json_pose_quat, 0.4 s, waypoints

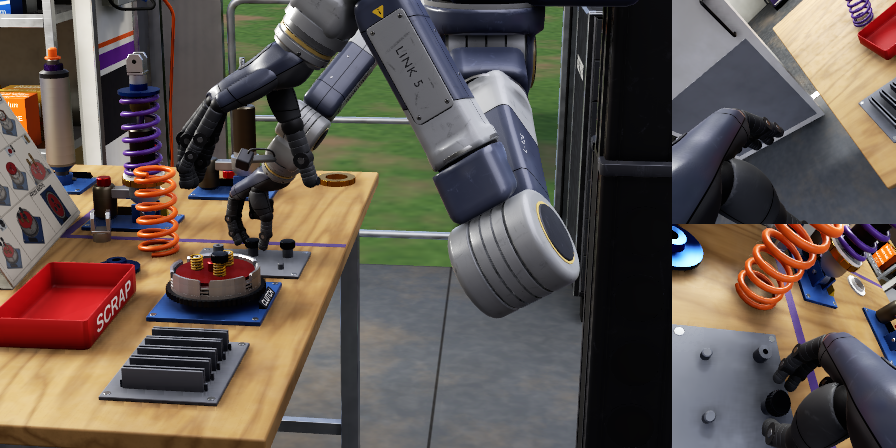R 469 -330 34, 0 -1 -100, 81 -58 0, 36, tips 14 22 124, 24 72 125, 6 72 126, -10 40 66, -22 39 59. L 305 369 328, 0 0 -100, -100 0 0, 96, tips 15 12 123, 21 -106 124, 4 -106 125, -13 -107 122, -28 -104 102. Base. Camera 61 1433 603, 14 -95 -29, -99 -15 -1
{"right": {"position": [0.469, -0.330, 0.034], "rotation": [0.003, 0.889, 0.458, -0.003], "gripper": 0.036, "thumb": [0.014, 0.022, 0.124], "index": [0.024, 0.072, 0.125], "middle": [0.006, 0.072, 0.126], "ring": [-0.010, 0.040, 0.066], "little": [-0.022, 0.039, 0.059]}, "left": {"position": [0.305, 0.369, 0.328], "rotation": [0.002, 0.707, -0.707, 0.000], "gripper": 0.096, "thumb": [0.015, 0.012, 0.123], "index": [0.021, -0.106, 0.124], "middle": [0.004, -0.106, 0.125], "ring": [-0.013, -0.107, 0.122], "little": [-0.028, -0.104, 0.102]}, "base": [0.000, 0.000, 0.000]}

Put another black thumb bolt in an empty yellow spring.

{"right": {"position": [0.469, -0.331, 0.034], "rotation": [0.003, 0.889, 0.457, -0.002], "gripper": 0.025, "thumb": [0.015, 0.027, 0.124], "index": [0.024, 0.067, 0.125], "middle": [0.006, 0.066, 0.126], "ring": [-0.010, 0.041, 0.066]}, "left": {"rotation": [0.001, 0.707, -0.707, 0.000]}}
